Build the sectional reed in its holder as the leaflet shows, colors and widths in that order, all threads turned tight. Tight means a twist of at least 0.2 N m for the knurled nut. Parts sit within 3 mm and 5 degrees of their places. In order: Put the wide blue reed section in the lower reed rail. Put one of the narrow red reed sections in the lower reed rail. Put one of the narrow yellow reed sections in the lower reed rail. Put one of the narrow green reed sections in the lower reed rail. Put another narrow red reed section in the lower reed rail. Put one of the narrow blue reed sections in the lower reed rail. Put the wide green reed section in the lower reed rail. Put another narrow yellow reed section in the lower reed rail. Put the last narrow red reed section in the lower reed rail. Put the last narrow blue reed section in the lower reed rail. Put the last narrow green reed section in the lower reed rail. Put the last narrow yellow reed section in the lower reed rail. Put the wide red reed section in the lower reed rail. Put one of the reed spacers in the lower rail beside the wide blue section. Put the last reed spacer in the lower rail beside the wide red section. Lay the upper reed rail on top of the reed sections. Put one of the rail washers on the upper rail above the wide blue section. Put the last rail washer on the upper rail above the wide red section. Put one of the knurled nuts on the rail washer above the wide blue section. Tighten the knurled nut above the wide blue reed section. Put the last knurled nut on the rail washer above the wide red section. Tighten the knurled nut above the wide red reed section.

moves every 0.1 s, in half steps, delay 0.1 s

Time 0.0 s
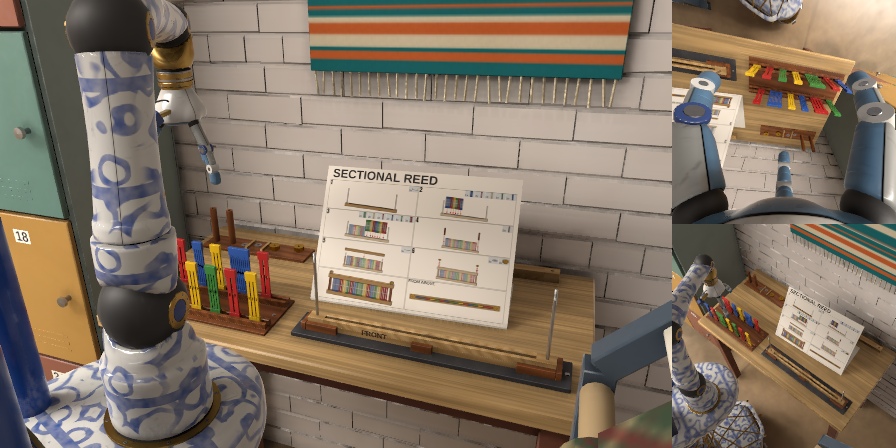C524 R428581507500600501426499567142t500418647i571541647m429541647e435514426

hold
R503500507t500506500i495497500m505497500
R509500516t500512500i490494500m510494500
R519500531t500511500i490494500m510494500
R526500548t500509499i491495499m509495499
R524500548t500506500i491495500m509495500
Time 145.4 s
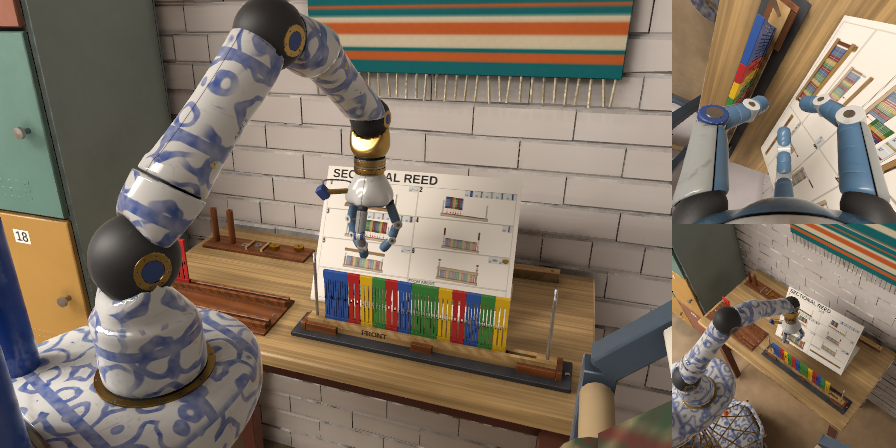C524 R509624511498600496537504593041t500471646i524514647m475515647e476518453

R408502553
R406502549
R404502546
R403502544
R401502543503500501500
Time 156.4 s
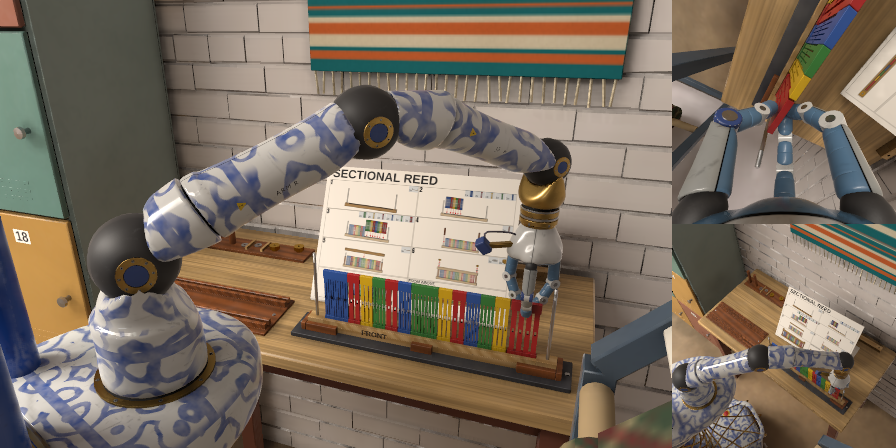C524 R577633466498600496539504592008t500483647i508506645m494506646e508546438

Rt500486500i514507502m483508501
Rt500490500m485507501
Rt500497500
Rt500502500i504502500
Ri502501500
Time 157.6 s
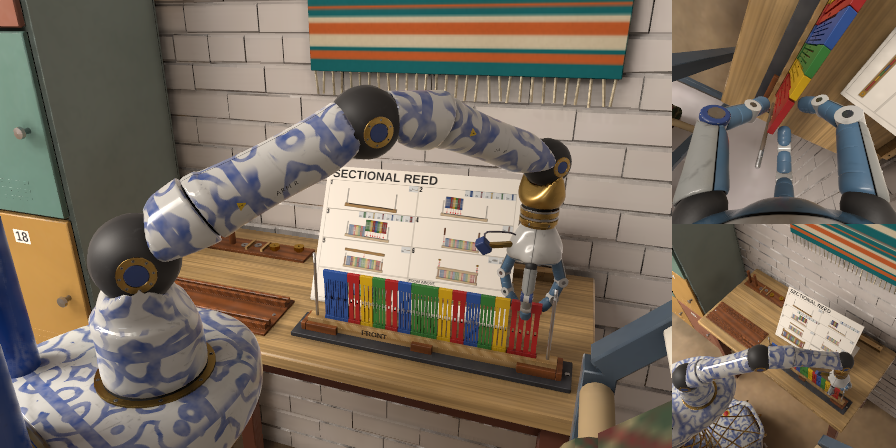C524 R577632466498600496539504592038t500473646i523513646m476514646e507546438

R464456518500498500500
R439456530500494500500e462436499
R419466539500492500500
R409474546498492501500
R405476547499490503500
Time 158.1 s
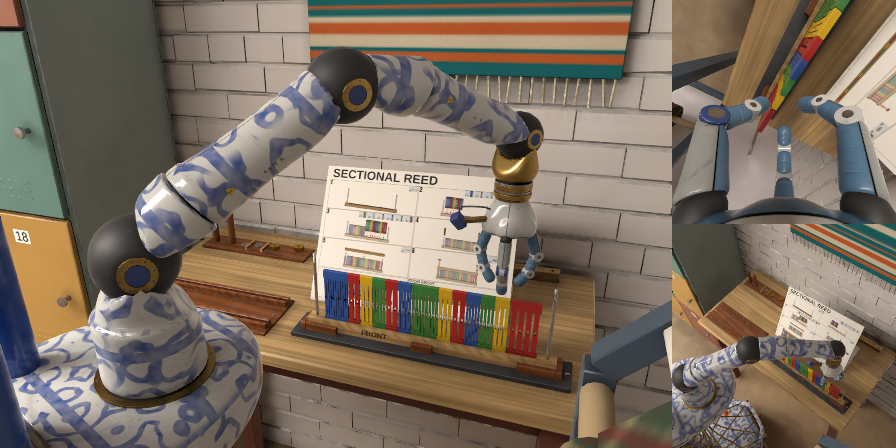C524 R565623472499600497536504593038t500473646i523513646m476514646e499532438

R405476547501490502500
R404474546501492502500
R407474547499492503500
R412478544499492503500
R428482535499492503500
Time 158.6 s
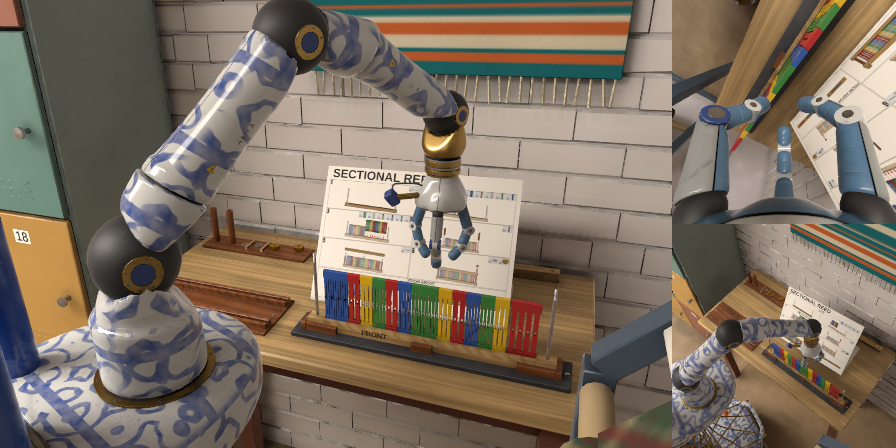C524 R539616485499600496528504596038t500473646i523513646m476514646e484518441

R453488523
R477494513500498500500
R491498504
hold
R500500500
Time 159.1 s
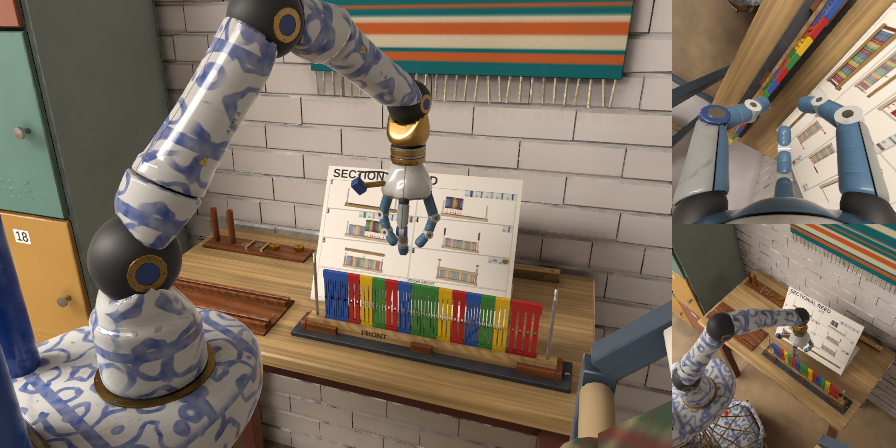C524 R527613491499600496524504597038t500473646i523513646m476514646e477513442

hold
B500502500
B501509500
B502519500
B502528500
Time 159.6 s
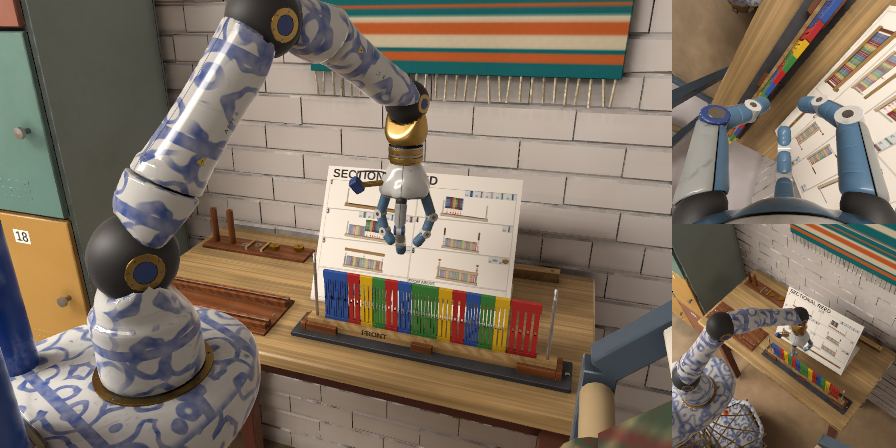C524 R526613493499600496524504597038t500473646i523513646m476514646e476514443

B503535500
R500498500 B504542500
B504548499
B505552499
B505553500
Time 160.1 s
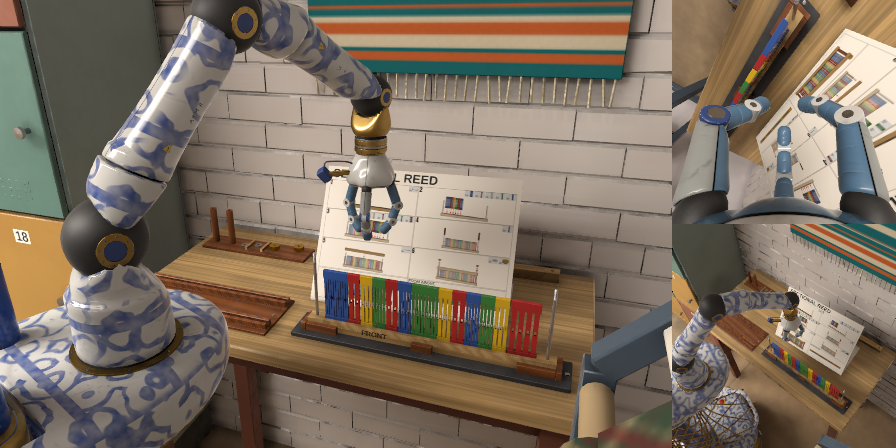C524 R510613509499600496524504597038t500473646i523513646m476514646e462514458

B504552500
B504551500
B504546500
B504540500
B503533500
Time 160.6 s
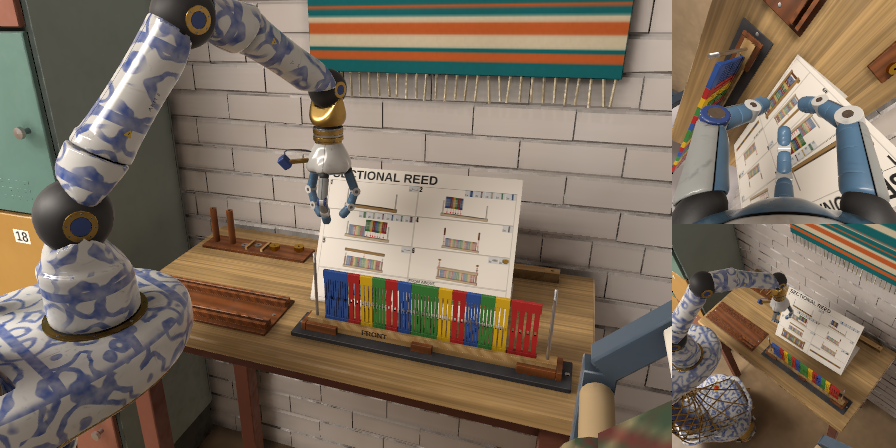C524 R492613530499600496524504597038t500473646i523513646m476514646e443514479

B502525499
B501516499
hold
hold
hold
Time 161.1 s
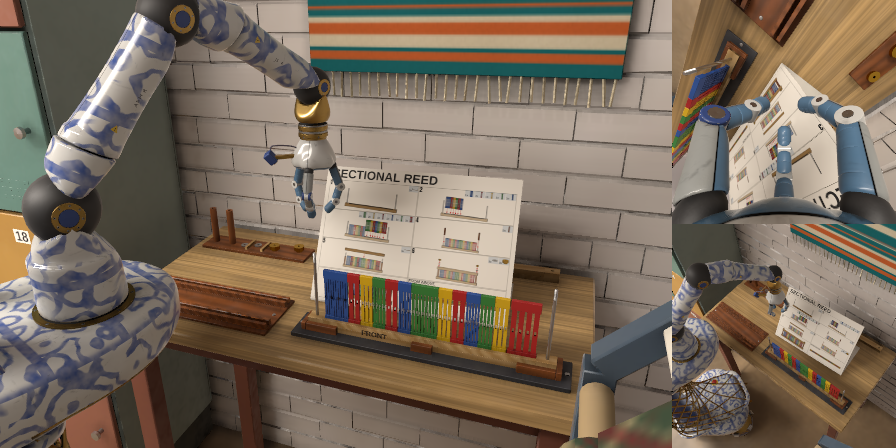C524 R485613536499600496525504597038t500473646i523513646m476514646e435514488

hold
hold
hold
R491502509500498500500
R479506521
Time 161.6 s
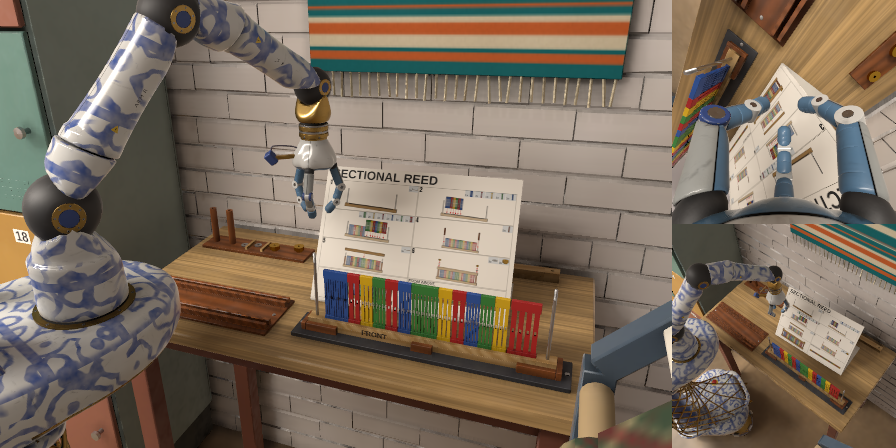C524 R485613536499600496525504597038t500473646i523513646m476514646e435514488

R463510539500494500500
R447514557502492499500
R436516566502490499500
R430518569503490501500
R429518572503490501500
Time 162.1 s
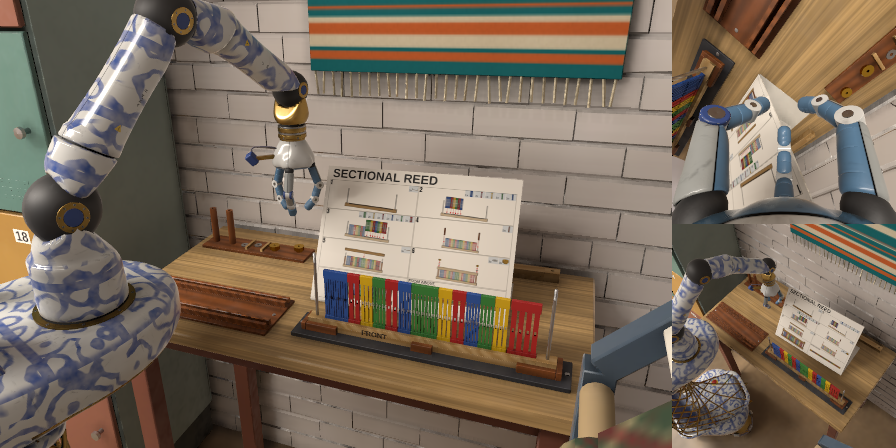C524 R472617550499600497518503598038t500473646i523513646m476514646e432514493

R428518574502488499500
R428518574502488499500
R430520573503490501500
R429520572503490501500
R429518572502488499500
